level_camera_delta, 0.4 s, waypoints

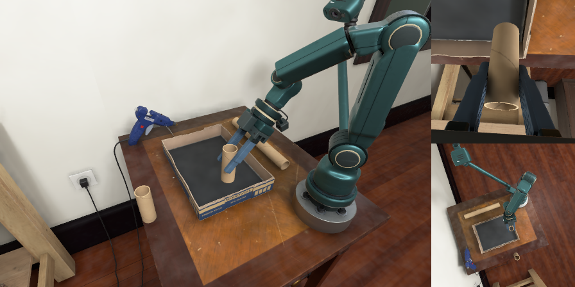R 29 374 420, -57 80 -22, 36 0 -93, 33. Camera 1108, 0 60 80, 100 -1 0

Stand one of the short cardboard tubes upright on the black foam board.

R501546527500524498498
